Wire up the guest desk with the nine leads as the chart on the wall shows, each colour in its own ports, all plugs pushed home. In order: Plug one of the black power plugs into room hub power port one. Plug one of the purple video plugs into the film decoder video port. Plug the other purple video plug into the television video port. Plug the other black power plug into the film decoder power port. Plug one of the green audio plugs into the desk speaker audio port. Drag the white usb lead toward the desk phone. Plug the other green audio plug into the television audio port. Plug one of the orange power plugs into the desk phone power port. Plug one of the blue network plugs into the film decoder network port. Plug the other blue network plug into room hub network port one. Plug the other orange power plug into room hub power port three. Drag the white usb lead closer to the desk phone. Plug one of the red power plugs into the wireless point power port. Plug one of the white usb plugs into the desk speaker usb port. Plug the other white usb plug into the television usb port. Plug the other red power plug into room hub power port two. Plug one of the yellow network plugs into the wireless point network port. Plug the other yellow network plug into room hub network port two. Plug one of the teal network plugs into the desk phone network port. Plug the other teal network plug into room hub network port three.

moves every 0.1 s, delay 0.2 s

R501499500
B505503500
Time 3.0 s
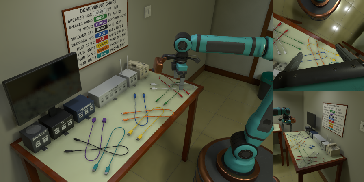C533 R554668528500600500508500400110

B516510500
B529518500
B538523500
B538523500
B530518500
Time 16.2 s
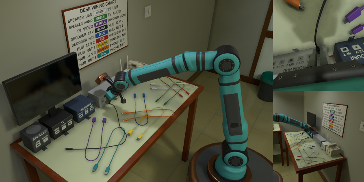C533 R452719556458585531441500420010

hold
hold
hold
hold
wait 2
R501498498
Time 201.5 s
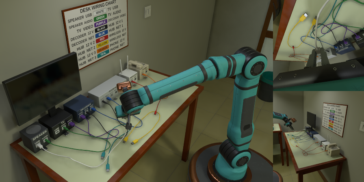C533 R480690485483579558404501471015

R431498471499487501500
R429503475499487501500
R429508480500486501500
R428513484500486501500
R429520489500486501500
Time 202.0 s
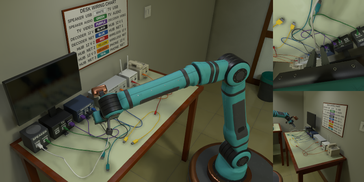C533 R453688472473580554411500454015

R431526495500485501500
R435533504500485501500
R441540514500485501500
R446543523499485501500
R448544529499485501500
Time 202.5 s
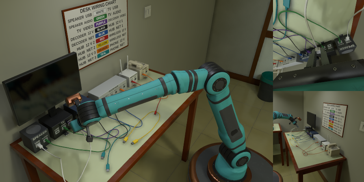C533 R425697469463579548422501437015

R451541532499486501500
R454535532500488501500
R461529530500490501500
R469522525500492501500
R479514519500494501500
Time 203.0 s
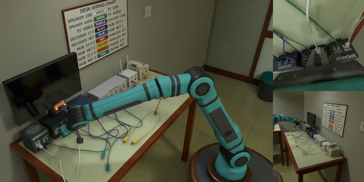C533 R405714479454580539435501424015

R488507511
hold
hold
hold
hold
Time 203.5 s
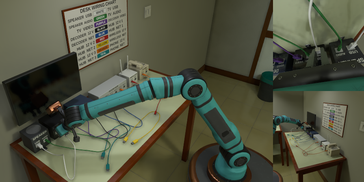C533 R398719485451579536440500420015

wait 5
R501498501
hold
hold
R500499501
R498499502
R496499503
R495499504
R494499505
R494499505
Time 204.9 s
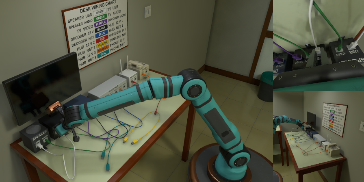C533 R397719486451579536440500420015

R494499505
R495499505
R495498505
R494497506
R493497507
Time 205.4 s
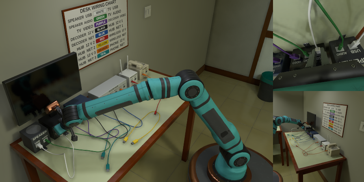C533 R395720487452580536440500420015

hold
hold
R499497502
R502497500
hold
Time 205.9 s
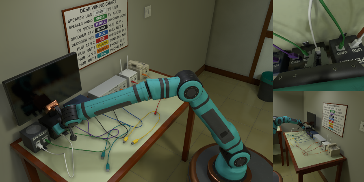C533 R393720488451579537440500420015

R502497500
hold
hold
R501498500500500500500
hold
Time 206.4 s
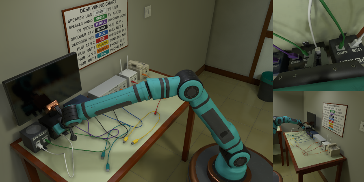C533 R393720488450579537440500420015

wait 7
R501499500500500500512
hold
hold
hold
R502496500500499500500
R507489500499495499500
R514481500499491498500
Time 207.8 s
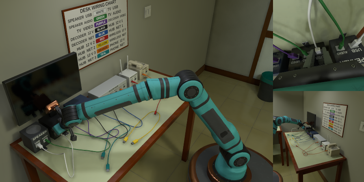C533 R394720488450579537440500420027

R525474503498486498500
R536473507498482497500
R547475513498478497500
R556479517498476496500
R562483522498475496500
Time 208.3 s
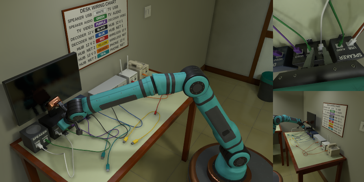C533 R400713489448580529452500413027

R566486524498474496500
R568489526499475496500
R570492527499475496500
R570494528500475496500
R570496529500475496500
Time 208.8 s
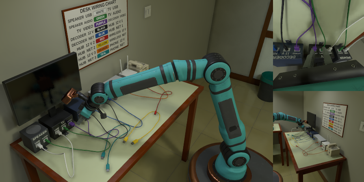C533 R424707497446584509484500401027

R570497529500476496500
R571498529500476496500
R571499529501476496500
R571500529501476496500
R571501530501476495500
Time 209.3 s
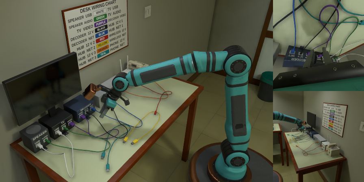C533 R451706509450586491518500402027

R571501530501476495500
R571502530502476495500
R571502530502475496500
R571504530503475496500
R570504530503474496500
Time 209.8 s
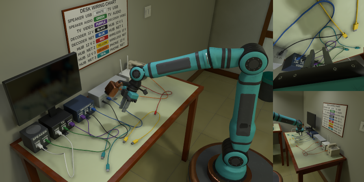C533 R479706521460589478549500413027

R568505529503474496500
R566507528503474496500
R562508527504474496500
R557510525504475496500
R548510520504477496500
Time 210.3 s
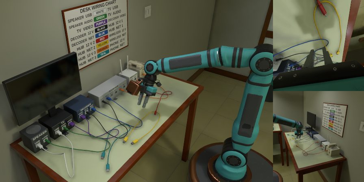C533 R507708533473591469576501435027

R537512515503479497500
R525512510503483497500
R515510507503487498500
R508506504502492498500
hold
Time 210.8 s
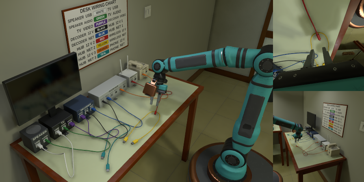C533 R525713540485593466592501462027

hold
hold
hold
hold
hold
hold
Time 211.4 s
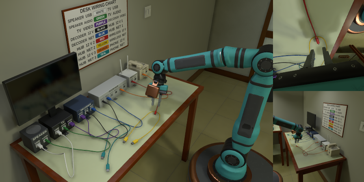C533 R526715541489594467595500468027

R501499499
hold
R501500498
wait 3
R501502499497500501495
R500507499494499502500
R500514499490498504500
R500520499487497504500
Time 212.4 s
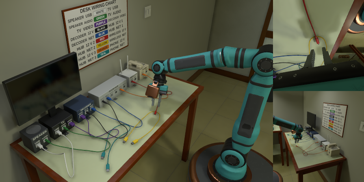C533 R527715541489593466595500469022

R501524499487497504500
R500526499489498504500
R501523499492499503500
R501518499
R501511499
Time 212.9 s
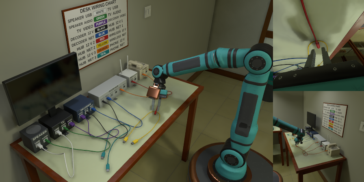C533 R526724541486586451596500472022

hold
R501501499
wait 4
R501499499500500500478
hold
hold
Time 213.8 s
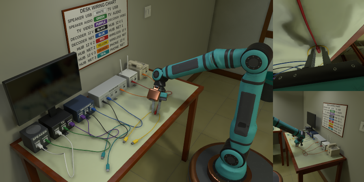C533 R526728541485585449596500472022

hold
R500494499500501500500
R499485500500505500500
R497476501500510500500
R494470503500515500500
R490469505500519500500
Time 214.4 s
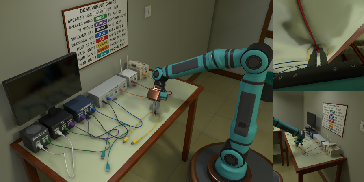C533 R526727541485584449596500471010

R485471507500523501500
R482474508500525501500
R480479509500526501500
R478483510500525501500
R477486511501525501500
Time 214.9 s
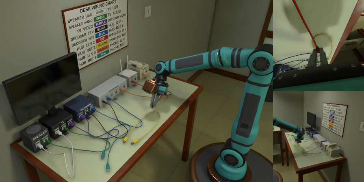C533 R522716543472584454585499447010

R476489511501525501500
R475491511501526501500
R474493512500526501500
R473495512500526501500
R473497513500526501500
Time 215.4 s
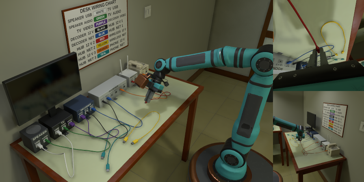C533 R512711548458585467561500421010

R473498513501526501500
R472498513501526501500
R472499513501526501500
R471500513501525500500
R471501514501525500500
